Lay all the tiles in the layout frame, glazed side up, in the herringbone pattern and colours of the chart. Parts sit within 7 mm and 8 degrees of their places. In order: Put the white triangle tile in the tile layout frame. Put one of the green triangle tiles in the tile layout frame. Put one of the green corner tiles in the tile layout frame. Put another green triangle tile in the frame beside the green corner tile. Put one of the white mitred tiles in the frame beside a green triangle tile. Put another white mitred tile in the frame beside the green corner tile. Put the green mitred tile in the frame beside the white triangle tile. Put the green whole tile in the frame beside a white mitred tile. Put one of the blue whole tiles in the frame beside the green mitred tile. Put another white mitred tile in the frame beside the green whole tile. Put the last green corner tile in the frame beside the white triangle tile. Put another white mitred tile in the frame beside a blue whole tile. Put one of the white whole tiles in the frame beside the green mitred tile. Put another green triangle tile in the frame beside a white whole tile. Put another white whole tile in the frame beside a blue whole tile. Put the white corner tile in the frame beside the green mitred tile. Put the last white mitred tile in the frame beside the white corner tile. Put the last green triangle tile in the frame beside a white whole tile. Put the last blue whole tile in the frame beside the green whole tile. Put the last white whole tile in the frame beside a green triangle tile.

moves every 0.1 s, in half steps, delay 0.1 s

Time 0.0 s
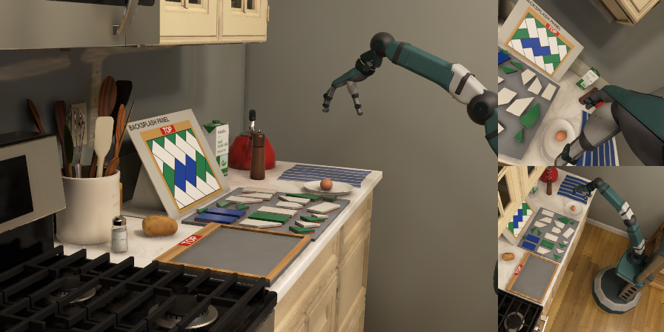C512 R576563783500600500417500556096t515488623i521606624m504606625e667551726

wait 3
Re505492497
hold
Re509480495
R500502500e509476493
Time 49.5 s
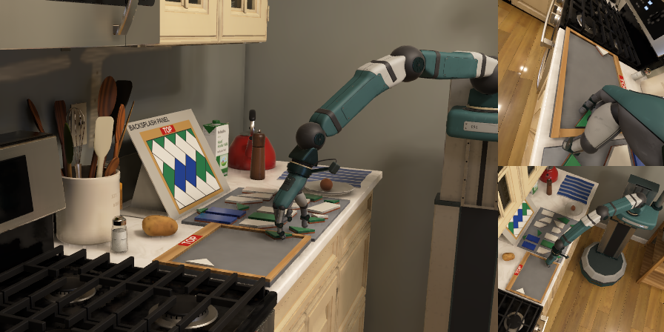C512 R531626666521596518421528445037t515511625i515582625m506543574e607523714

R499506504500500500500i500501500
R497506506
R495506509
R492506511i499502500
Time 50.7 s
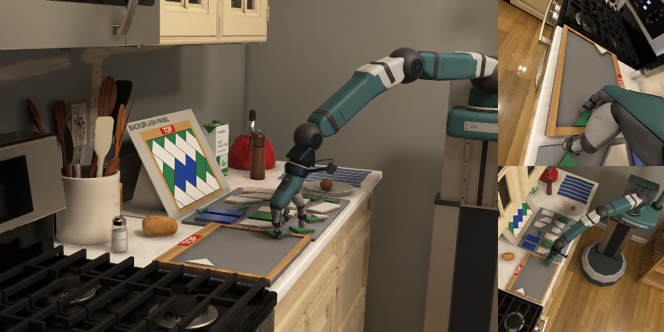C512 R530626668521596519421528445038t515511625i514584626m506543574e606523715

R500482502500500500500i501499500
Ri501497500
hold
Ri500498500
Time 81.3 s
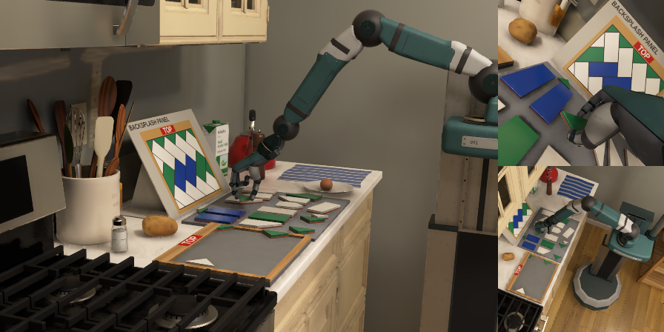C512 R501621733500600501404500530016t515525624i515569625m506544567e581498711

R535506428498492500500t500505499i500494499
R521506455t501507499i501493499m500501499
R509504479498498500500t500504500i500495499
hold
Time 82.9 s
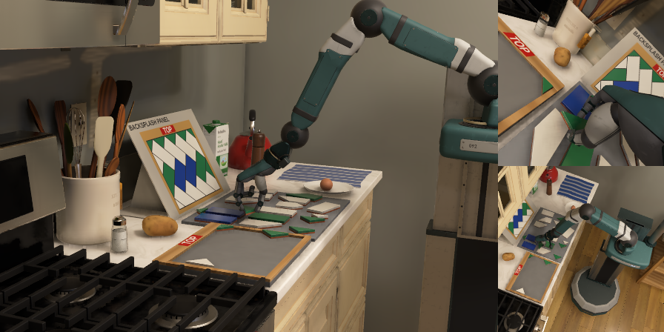C512 R503622701499600499403500525017t516525625i515569625m506544567e575493688

B565500497
B569500496
B571500497
B572500496
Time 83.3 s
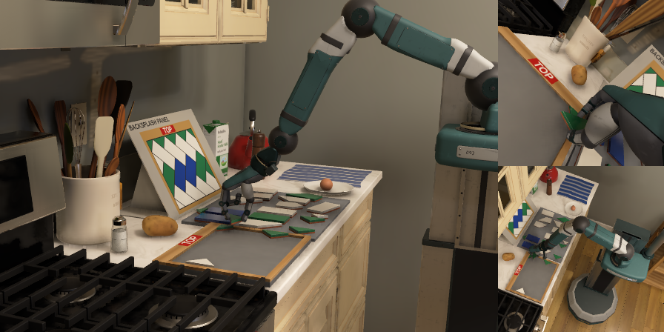C512 R493622677499600499403500526017t516525625i515569625m506544567e565493663

B572500496
B570500496
B567500497
B563500497
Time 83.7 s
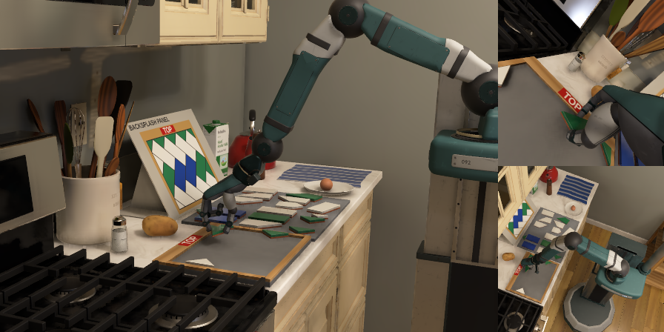C512 R483622650499600499404500527017t516525625i515569625m506544567e554493636

Rt499505499 B558500497
B551500497
B544500498
B537500498
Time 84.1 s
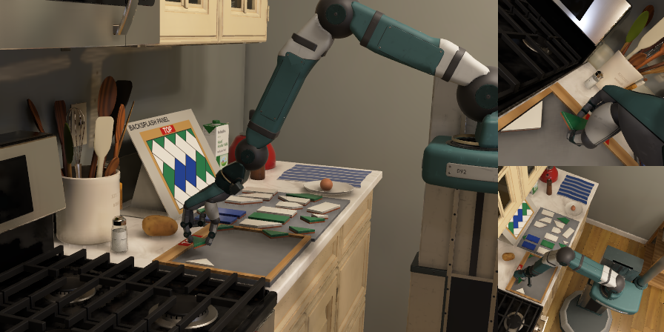C512 R473622628499600499404500527017t515525624i515569625m506544567e545493614

B528500499
B518500499
B509500500
B502500496
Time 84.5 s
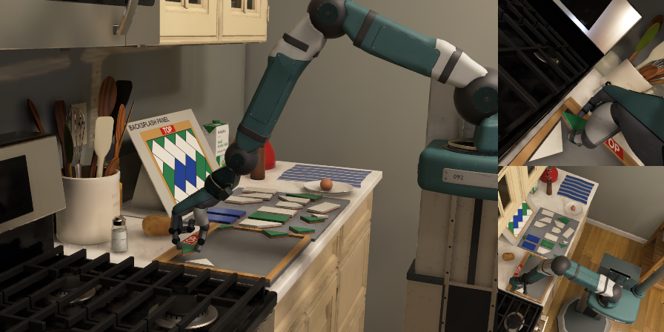C512 R469622617499600499404500528017t515525624i515569625m506544567e541493602

B500500487
B499500473
R500500500 B500500460
B500500449
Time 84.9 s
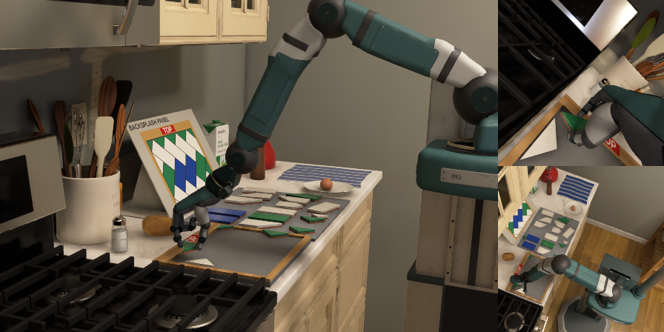C512 R470622623499600499405500532017t515525624i515569625m506544567e541493605

B500500440
R500498502 B500500432
B500500426
B500500422
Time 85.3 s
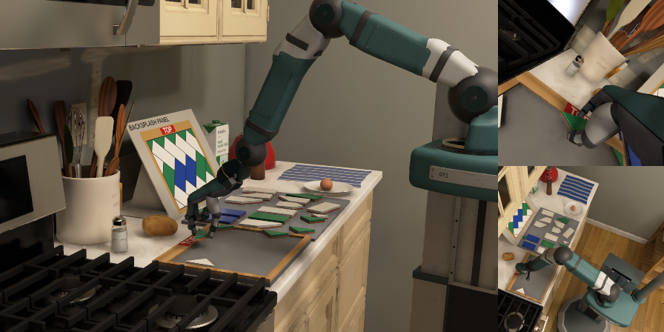C512 R477622648499600499412500547017t515525624i515569625m506544567e543493618

B500500420
R502500500 B500500422
B500500425
B500500431
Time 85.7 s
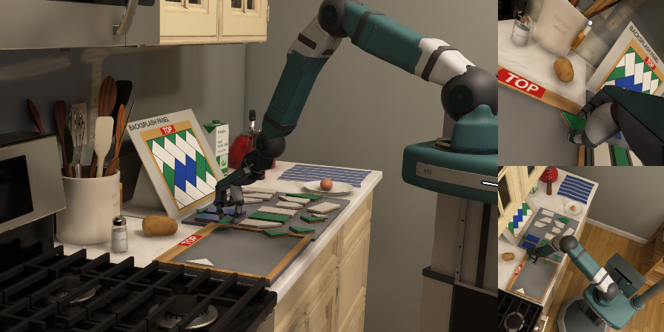C512 R492622680499600499425500566017t515525624i515569625m506544567e551493635

R500500500 B500500438
R500500500500500500500 B500500447
R500500500 B500500458
B500500471
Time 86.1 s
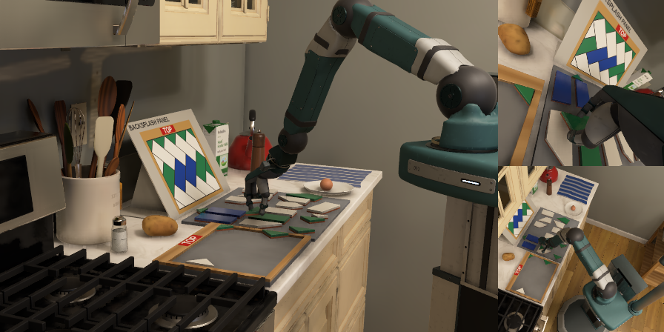C512 R510622702499600500439500579017t515525624i515569625m506544567e559493647

R498500498 B500500484
hold
R498498498
hold
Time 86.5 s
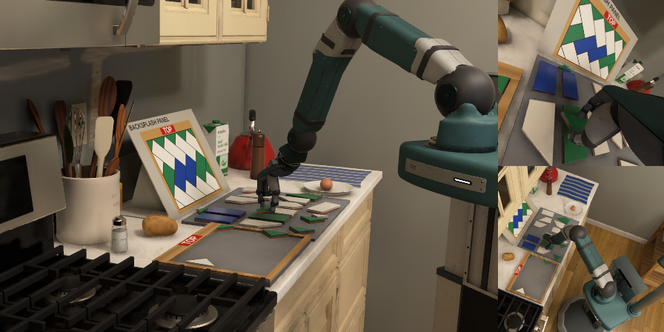C512 R516622708499600500443500582017t515525624i515569625m506544567e562493651

hold
hold
R488494484500498500500
R471490465498496502500
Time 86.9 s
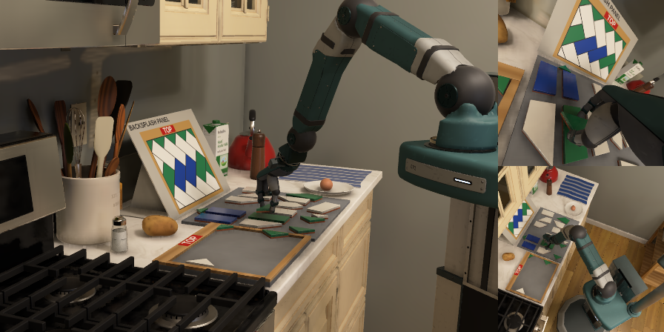C512 R516622708499600499443500582017t515525624i515569625m506544567e562493651

R447492437497492504500t501505499
R428498414497488506500
R417500405495486505500
R416502400493486505500t501506499i501494499
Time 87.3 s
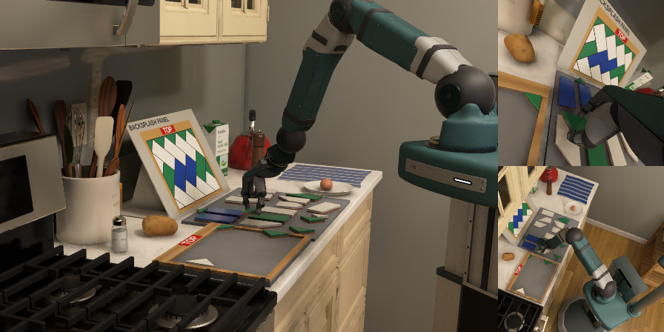C512 R504620693496600497437499578017t515525624i515569625m506544567e557491645

R416504400493486505500t501507499i501493499m500500499
R419508405495486505500t501508498i501492498m500500498
R433512423495490505500t501509498i501491498m500500497
R454512446495494503500t501510498i502490498
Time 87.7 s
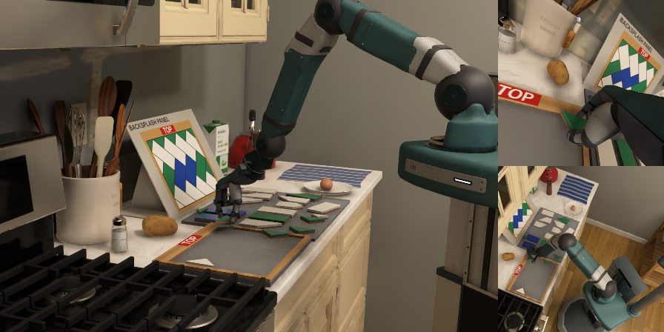C512 R487622674493599493430500571016t516526624i515569625m506544565e548492636

R476508470498496502500
Rt500507499i501493499m500501499
Rt500504499i500496499m500500501
R498498498m500500502
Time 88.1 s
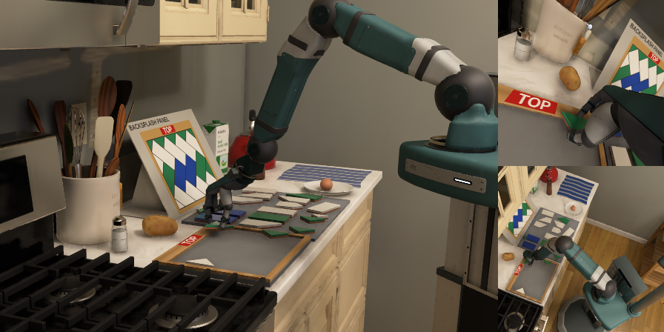C512 R483623669492599491428500569016t516526625i516569626m506545563e544493632

hold
Rm500500502
hold
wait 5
R497502493500498500500
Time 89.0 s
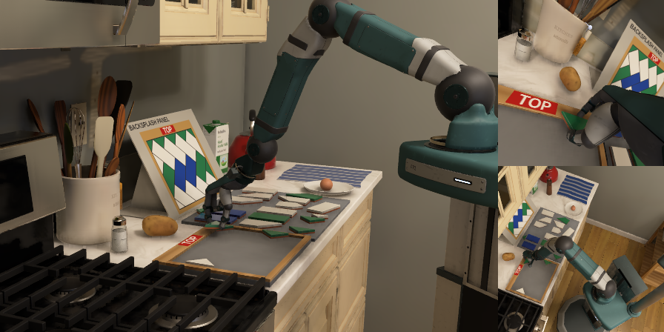C512 R482623669492599491428500569017t516525624i515569625m506545566e544493632

R496504489502496500500
R496508489
R497512491
R499512496
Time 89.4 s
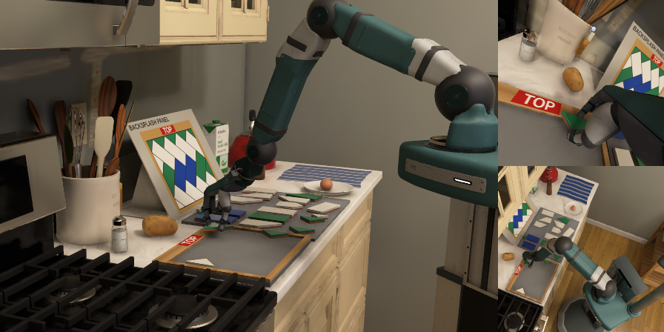C512 R482624667492599492427500568017t516525624i515569625m506545566e543494632

R500512500
R500508500500500500500
R500506500
hold
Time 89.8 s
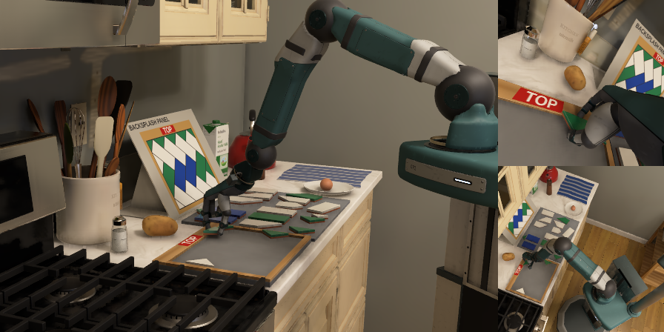C512 R482626667492599492427500568016t516526624i515569625m506545566e542496632

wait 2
Rt500502500i500498500
Rt500499500i500501500
Rt500498500i500502500
Rt500497500i500504500
